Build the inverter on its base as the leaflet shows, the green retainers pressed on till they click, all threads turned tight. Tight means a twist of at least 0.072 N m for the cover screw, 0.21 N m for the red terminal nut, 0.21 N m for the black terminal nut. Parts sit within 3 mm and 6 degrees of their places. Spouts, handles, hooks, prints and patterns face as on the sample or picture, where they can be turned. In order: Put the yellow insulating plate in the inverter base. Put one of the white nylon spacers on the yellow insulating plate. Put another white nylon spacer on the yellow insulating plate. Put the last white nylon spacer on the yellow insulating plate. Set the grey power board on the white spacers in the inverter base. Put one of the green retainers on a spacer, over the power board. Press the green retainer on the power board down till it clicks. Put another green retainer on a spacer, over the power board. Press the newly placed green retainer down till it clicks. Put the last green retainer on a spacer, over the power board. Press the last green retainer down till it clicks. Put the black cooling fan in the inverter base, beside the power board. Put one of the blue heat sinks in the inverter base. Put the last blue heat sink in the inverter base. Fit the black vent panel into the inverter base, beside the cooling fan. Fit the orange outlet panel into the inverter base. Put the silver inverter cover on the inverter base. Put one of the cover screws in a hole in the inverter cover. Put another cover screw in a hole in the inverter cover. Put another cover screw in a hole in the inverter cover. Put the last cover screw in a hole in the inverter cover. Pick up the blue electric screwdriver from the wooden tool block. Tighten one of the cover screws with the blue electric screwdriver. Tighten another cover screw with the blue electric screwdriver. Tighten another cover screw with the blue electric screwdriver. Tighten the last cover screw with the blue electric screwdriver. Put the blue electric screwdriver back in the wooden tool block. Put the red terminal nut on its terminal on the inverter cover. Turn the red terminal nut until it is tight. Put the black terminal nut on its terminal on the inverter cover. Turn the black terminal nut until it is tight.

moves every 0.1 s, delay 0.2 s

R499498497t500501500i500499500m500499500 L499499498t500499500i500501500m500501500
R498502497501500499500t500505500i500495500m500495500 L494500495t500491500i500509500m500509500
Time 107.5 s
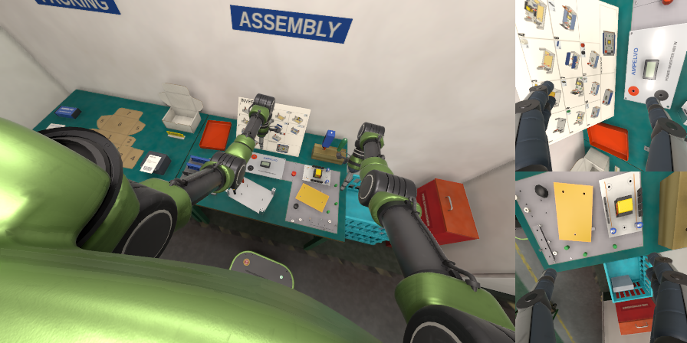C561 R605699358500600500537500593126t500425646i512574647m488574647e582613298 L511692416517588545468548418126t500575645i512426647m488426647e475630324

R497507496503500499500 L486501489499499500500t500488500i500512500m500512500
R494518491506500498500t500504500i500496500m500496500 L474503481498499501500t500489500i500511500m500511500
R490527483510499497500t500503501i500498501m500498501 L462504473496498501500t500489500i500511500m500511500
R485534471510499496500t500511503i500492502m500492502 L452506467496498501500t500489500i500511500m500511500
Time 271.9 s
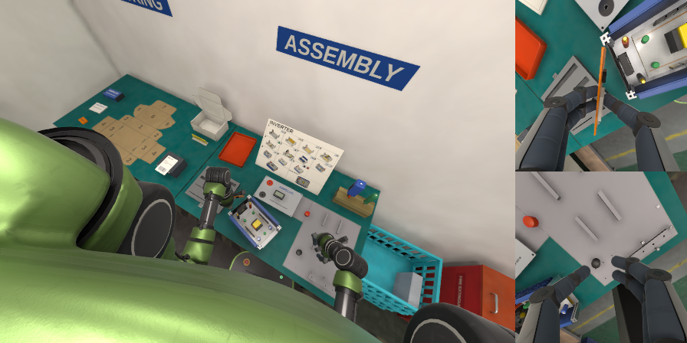C561 R564715277500600501537500407030t500476645i512523646m488523647e536642184 L469714332502596529519529406002t500509644i512490646m488490646e449653249

L539502441484487500500
L542505445486486501500t500478488i500519490
L548509452491484501500
L554512458495481500500
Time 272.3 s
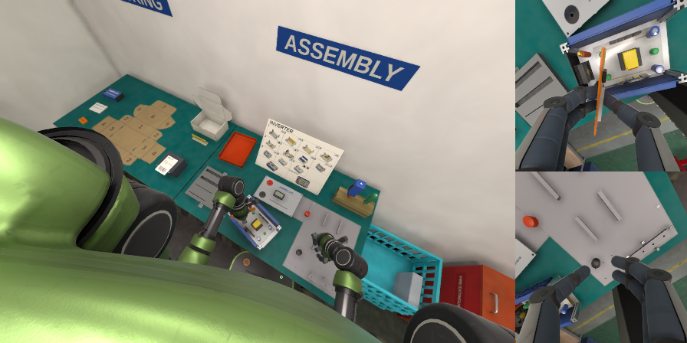C561 R564715277500600501537500407030t500476645i512523646m488523647e536642184 L483714314499599513536512407002t500509644i512490646m488490646e443651244

L557514461497480499500
L555513466498480499500
L549511471499482498500
L539509477500485498500
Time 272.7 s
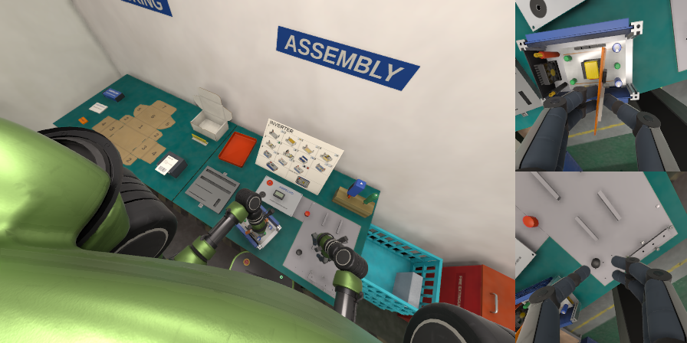C561 R564715277500600501537500407030t500476645i512523646m488523647e536642184 L500718299496600507554508416002t500509644i512490646m488490646e436651247

L529507483500489498500
L518504490
L509502496
hold
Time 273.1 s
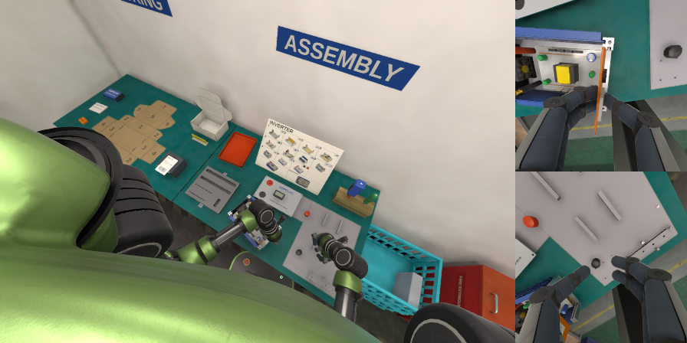C561 R564715277500600501537500407030t500476645i512523646m488523647e536642184 L513721292495600506567507426002t500509644i512490646m488490646e433651253

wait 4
L499500500
hold
hold
L500500500
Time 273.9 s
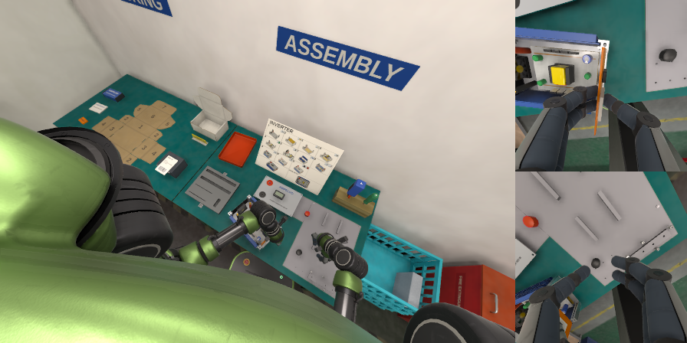C561 R564715277500600501537500407030t500476645i512523646m488523647e536642184 L514721291496600505568506427002t500509644i512490646m488490646e433652254

hold
L500500500
hold
Lt500479489i500520489m500521490
L500502500500499501500
L500505500
L500506500501499502500
L500507500
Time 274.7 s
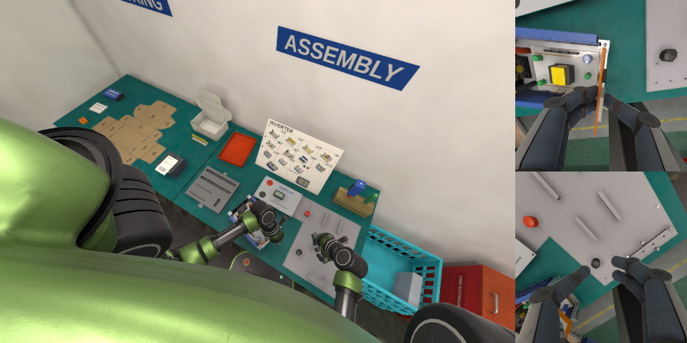C561 R564715277500600501537500407030t500476645i512523646m488523647e536642184 L514722291496600505568507427002t500509644i512490646m488490646e433652254

L500507500
L500507500
L500507500
L500507500
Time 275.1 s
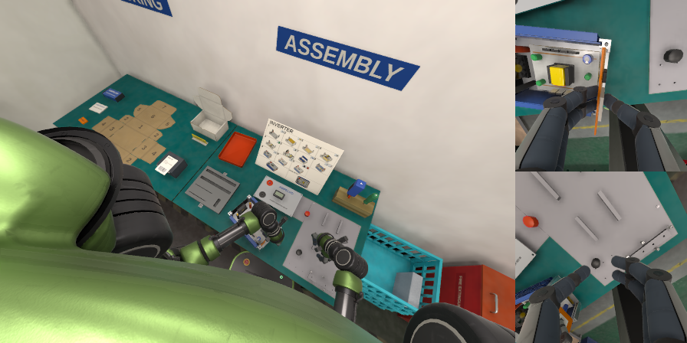C561 R564715277500600501537500407030t500476645i512523646m488523647e536642184 L514724291494600506568508428002t500509644i512491646m488490646e434652255

L500507499
L500507500
L500507500
L501508501
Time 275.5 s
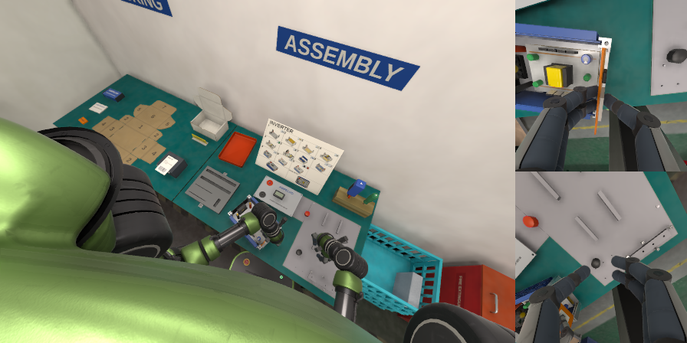C561 R564715277500600501537500407030t500476645i512523646m488523647e536642184 L514726291494600506569508428002t500509644i512491645m488490646e434652255

L501499501
hold
hold
hold
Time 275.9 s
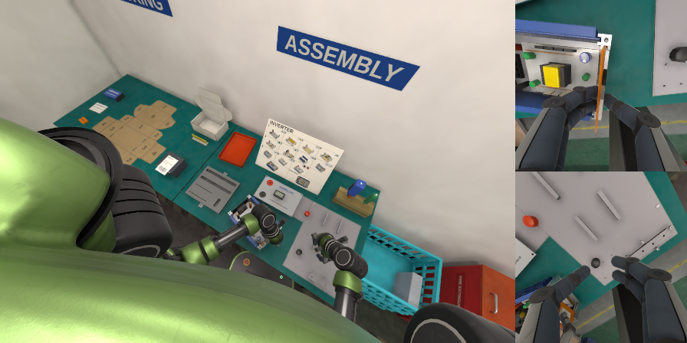C561 R564715277500600501537500407030t500476645i512523646m488523647e536642184 L514728291495600506569508428002t500509644i512491645m488490646e434652255

hold
hold
L500500500
L500502501
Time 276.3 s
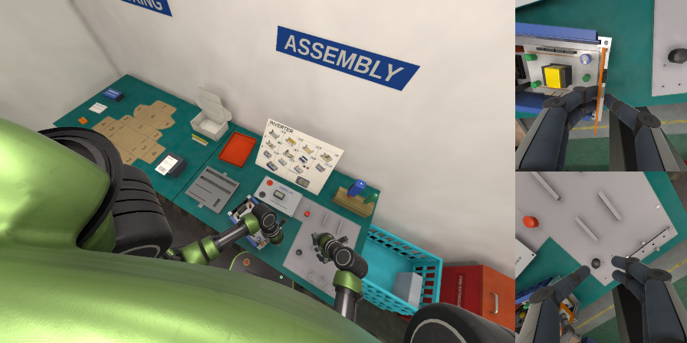C561 R564715277500600501537500407030t500476645i512523646m488523647e536642184 L514727291494600506568508428002t500509644i512490645m488490646e434652255

L500505501
L500506500
L500507500
L500507500
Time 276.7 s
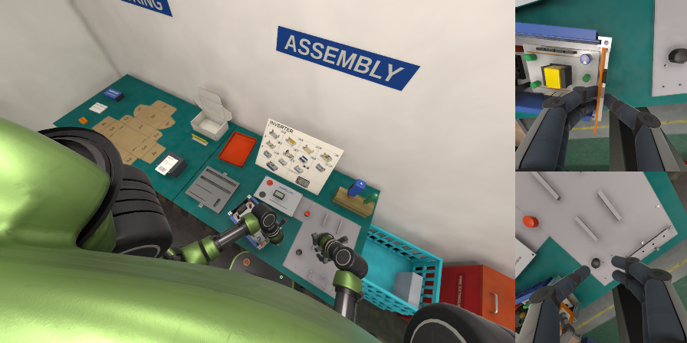C561 R564715277500600501537500407030t500476645i512523646m488523647e536642184 L514728291494600506568508428002t500509644i512490645m488490646e435652255

L500507500
L500507500
L500508500
L500508500
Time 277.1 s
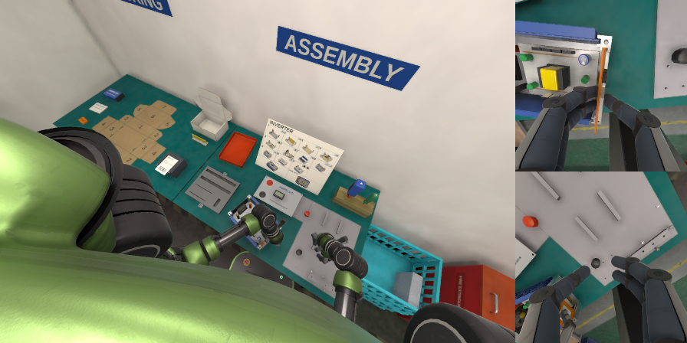C561 R564715277500600501537500407030t500476645i512523646m488523647e536642184 L514730291494600506569508428002t500509644i512490645m488490646e435652255

L500507500
L500507500
L500507500
L500507500
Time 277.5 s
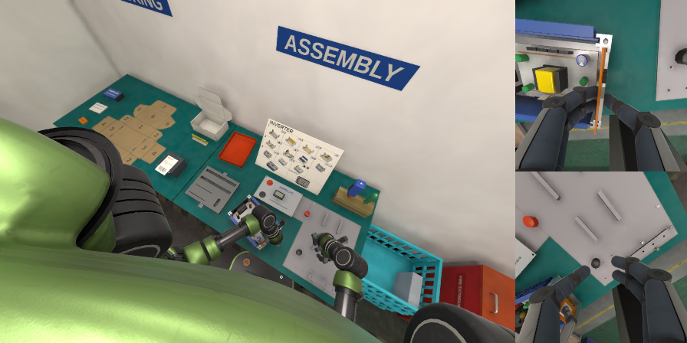C561 R564715277500600501537500407030t500476645i512523646m488523647e536642184 L514733291494600506568508428002t500509644i512490645m488490646e436652256

L500507500
L500507500
L500507500
L500507500
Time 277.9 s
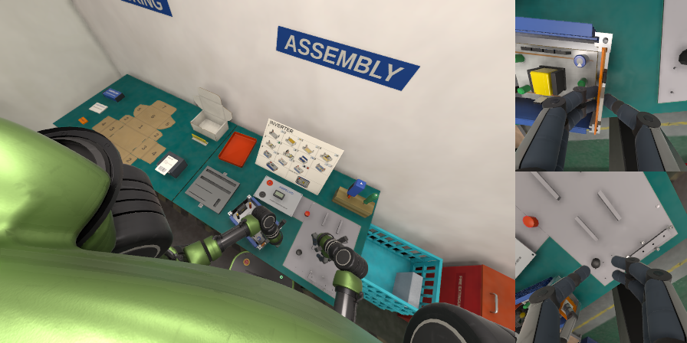C561 R564715277500600501537500407030t500476645i512523646m488523647e536642184 L514735291494600506569508428002t500509644i512490645m488490646e436652256

L500507500i500519491m500522489
L500508500
L500507500
L500505500
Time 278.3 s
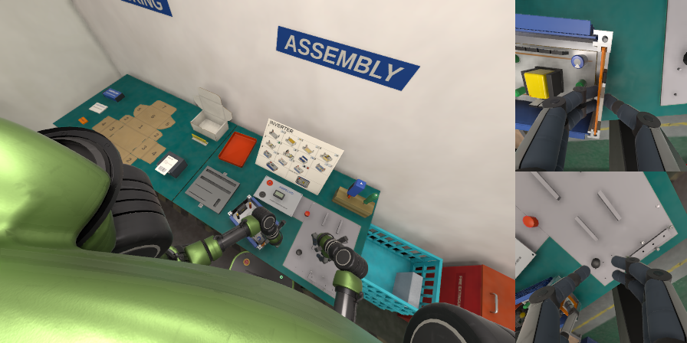C561 R564715277500600501537500407030t500476645i512523646m488523647e536642184 L514738291494600506568508428002t500509644i512490645m488490646e437653257

hold
hold
hold
Lt500489496i500510496m500511495
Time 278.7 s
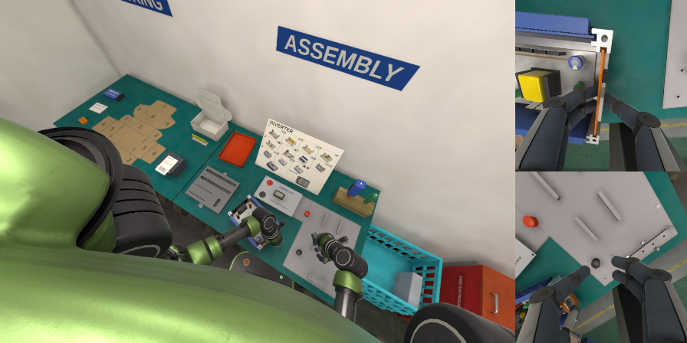C561 R564715277500600501537500407030t500476645i512523646m488523647e536642184 L514739292494600506568508428002t500509644i512490646m488490646e437653257

Lt500499500i500501500m500501500
Lt500501500i500499500m500499500
Lt500503500i500497500m500497500
Lt500503499i500497499m500497499
Lt500505500i500495500m500494500
Lt500505500
Lt500504501
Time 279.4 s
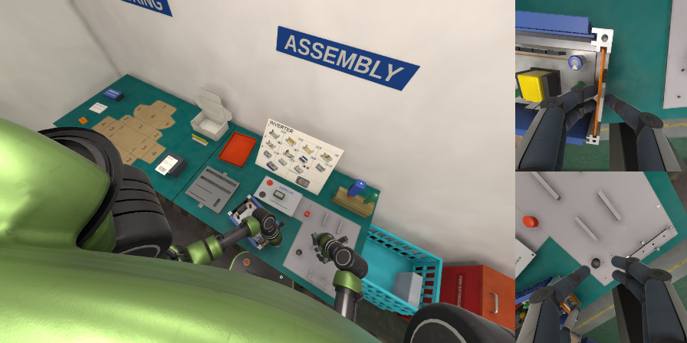C561 R564715277500600501537500407030t500476645i512523646m488523647e536642184 L514740291494600506568508428009t500513644i512487646m488487646e437653257

L500494500
L500485500
L501476504500499500500
L503473511500498500500t500501500i500499501
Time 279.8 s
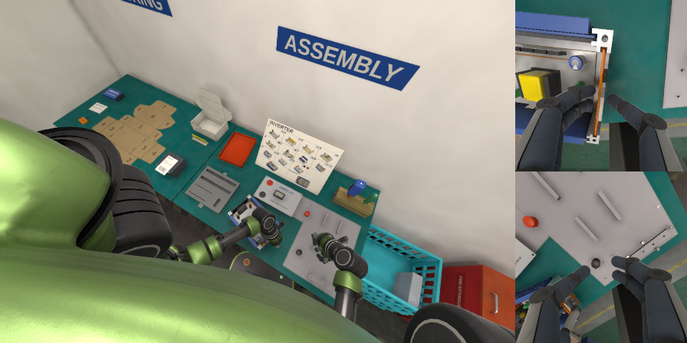C561 R564715277500600501537500407030t500476645i512523646m488523647e536642184 L514739292494600506569508428018t500518645i512484646m488483647e437653257

L506476525499497500500t500509500i500491501m500492500
L510483542499495499500t500517500i500483500m500483500
L514490556499493498500t500524500i500476500m500476500
L516496564499492498500t500521500i500478500m500479500
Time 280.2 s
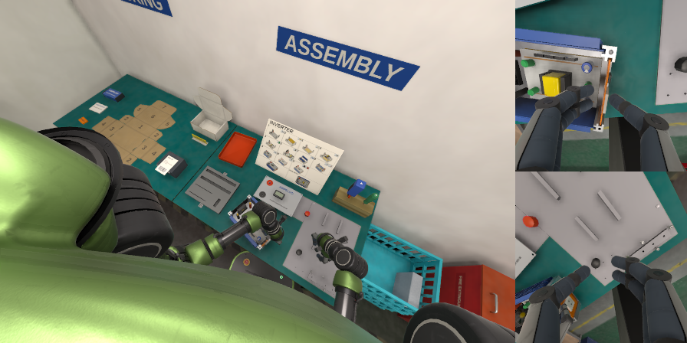C561 R564715277500600501537500407030t500476645i512523646m488523647e536642184 L515731296494600505570508429027t500522645i512479647m488479647e438653256

L517499568498491498500
L517500569498491498500
L517503569499491498500
L517506568499491498500
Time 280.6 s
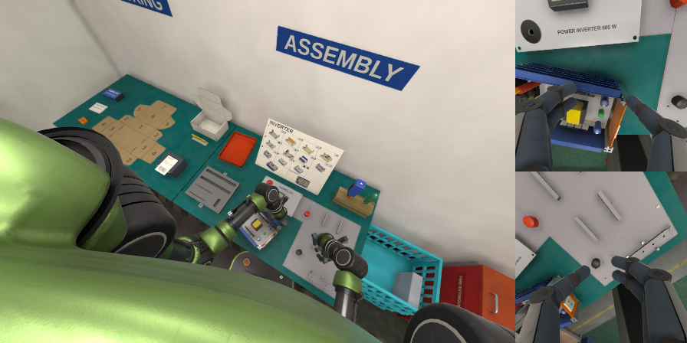C561 R564715277500600501537500407030t500476645i512523646m488523647e536642184 L521729317497600503577504436072t500545646i512456647m488456647e450654264

L516508564499492498500
L514509558499492498500
L511509547500494499500
L508507536500495499500
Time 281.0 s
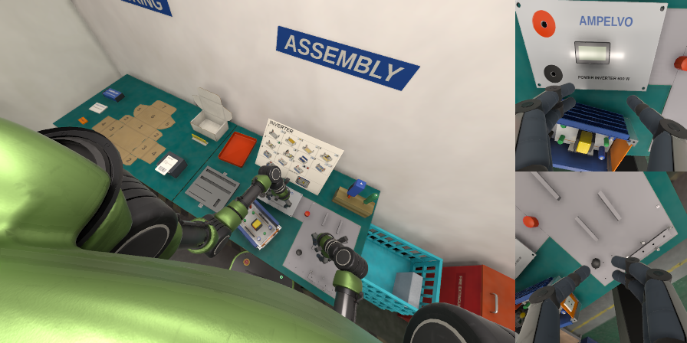C561 R564715277500600501537500407030t500476645i512523646m488523647e536642183 L527731339499600500583501444074t500546646i512455647m488455647e462653280

L505505523
hold
L501500503
L500499500
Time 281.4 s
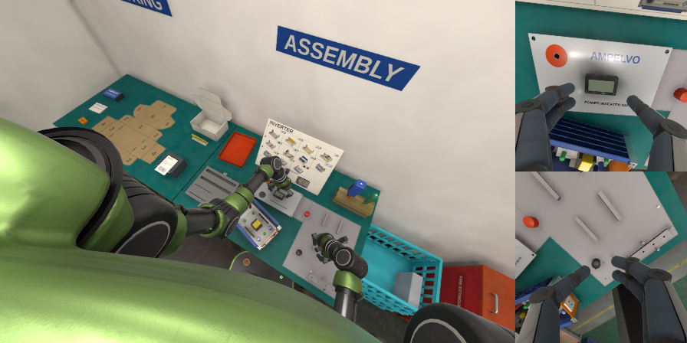C561 R564716277500600500537500407030t500476645i512523646m488523647e535642183 L529734351500600499586500448075t500546646i512455647m488455647e469649292

hold
hold
L500508499
L500516499t500497500i500503500m500503500
